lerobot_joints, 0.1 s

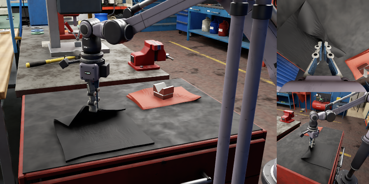R joints -35 42 115 -2 87 -23, 483 331 60, 7 0 -100, 85 -52 6, 3. Camera -351 478 411, 89 -31 -34, -33 -94 0
{"j1.pos": -35.3, "j2.pos": 42.4, "j3.pos": 114.8, "j4.pos": -2.3, "j5.pos": 86.7, "j6.pos": -23.0, "grip.pos": 3}

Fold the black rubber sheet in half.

{"j1.pos": -35.3, "j2.pos": 42.3, "j3.pos": 114.8, "j4.pos": -2.3, "j5.pos": 86.7, "j6.pos": -23.1, "grip.pos": 5}
